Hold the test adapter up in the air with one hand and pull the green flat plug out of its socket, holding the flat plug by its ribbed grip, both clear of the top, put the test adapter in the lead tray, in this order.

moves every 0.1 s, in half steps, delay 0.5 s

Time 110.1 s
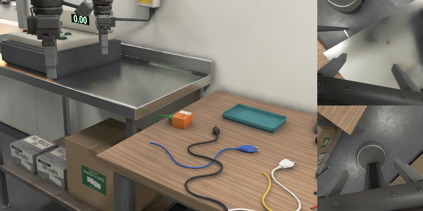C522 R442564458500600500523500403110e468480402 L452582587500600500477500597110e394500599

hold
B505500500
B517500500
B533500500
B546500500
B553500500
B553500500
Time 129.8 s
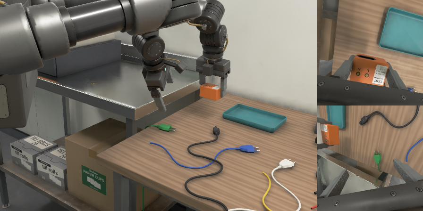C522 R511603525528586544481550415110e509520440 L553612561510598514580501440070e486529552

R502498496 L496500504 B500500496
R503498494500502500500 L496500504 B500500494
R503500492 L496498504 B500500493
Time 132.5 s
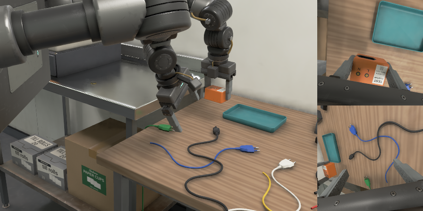C522 R525603487539586534457550425110e501520407 L557612555511598514577501436070e496523565

L461498560500488500500e466492549 B500500474
L461498562500488500500 B500500475
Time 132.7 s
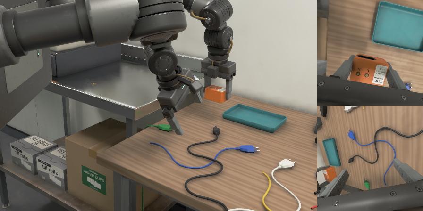C522 R526602482540586532454550426110e499520403 L557612555510599514577501436070e497523567

L463498561500490500500 B500500475
R498500502 L463500559500490500500 B500500476
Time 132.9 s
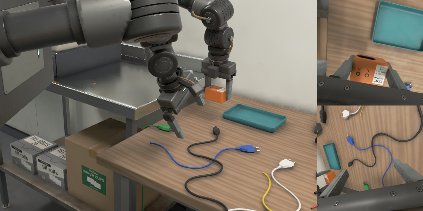C522 R527603477542586531451550428110e497520399 L557612555510599514577501436070e498523568

L463500557500490500500 B500500476
R500500502 L463500557500490500500 B500500477
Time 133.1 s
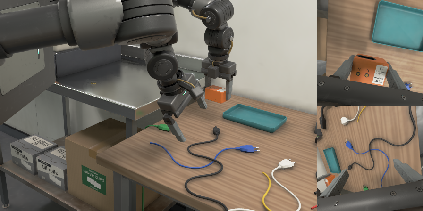C522 R528603472543586529448550430110e495520395 L557612555510599514577501436070e499523570

R500498502 L465498555500490502500 B500500477
L467498553500490502500 B500500478
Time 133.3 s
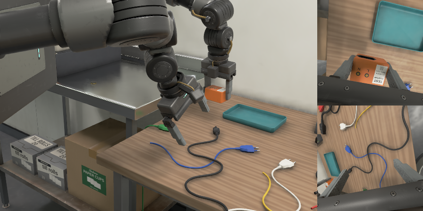C522 R528603467544586527446549432110e492520391 L557612555511599514577501436070e499522571

R498500502 L469498553500490500500 B500500478
R500500502500498500500 L466500551500490500500 B500500480
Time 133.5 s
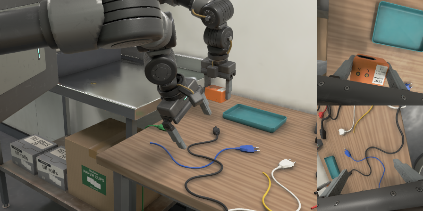C522 R528603462545586526443550434110e490520388 L557612555511599514577500436070e500522572

R500500504 L468500551500490500500 B500500481
R500498504 L470498549500492500500 B500500482
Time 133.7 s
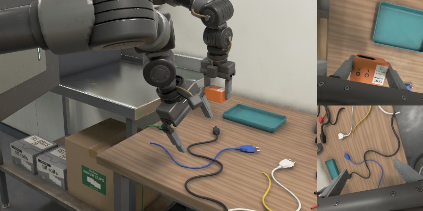C522 R528603458546586524441549436110e487520385 L557612556511598514577500436070e500523574

R498500504 L472498547500492500500 B500500482
R500500504 L472498543502492500500 B500500483
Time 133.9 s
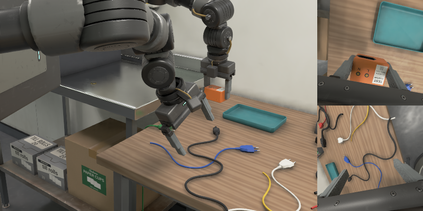C522 R528602454546586523439549438110e485520382 L557612556510599514577501436070e500523575

R500500504 L473500538502492500500 B500500485
R501498506500498500500 L475500538500494500500 B500500486
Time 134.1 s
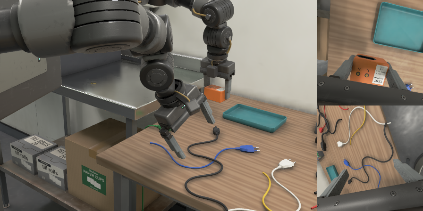C522 R528603450547586522438549439110e483520380 L556612556510599514578501437070e500524576

R501498506 L477500536500494500500 B500500488
R501500506 L479498534500494500500e478502522 B500500489
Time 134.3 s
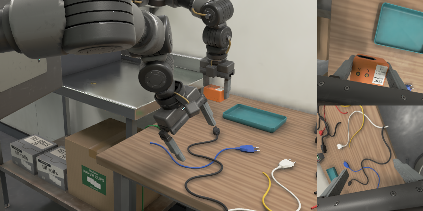C522 R528603447547586521436549441110e480520377 L556612557510599513578501437070e500525577

R501500506500498500500 L481498530500494500500 B500500491
R500500504 L482498526 B500500492
